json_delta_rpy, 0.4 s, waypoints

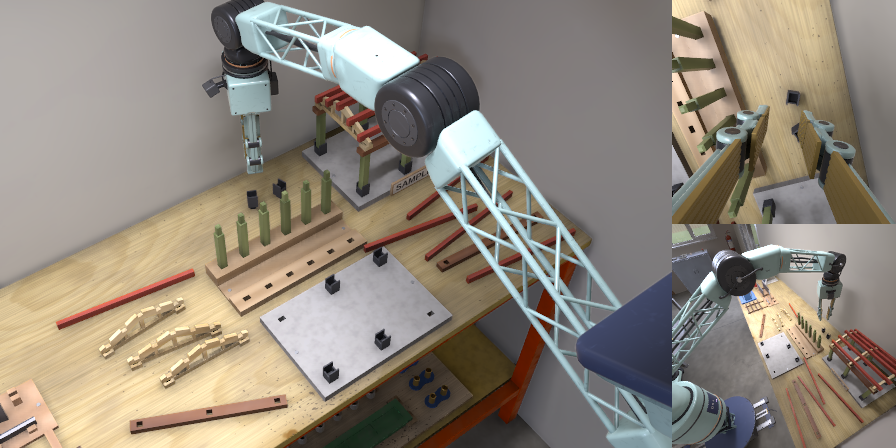R 1045 91 159, -3 0 -100, 91 -42 -2, 39. Base. Camera -61 730 1379, 52 -41 -75, -60 -80 3

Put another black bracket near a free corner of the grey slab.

{"arm": {"position": {"x": 14.2, "y": 1.0, "z": -112.1}, "rotation": {"roll": 0.0, "pitch": -1.5, "yaw": -0.5}}}
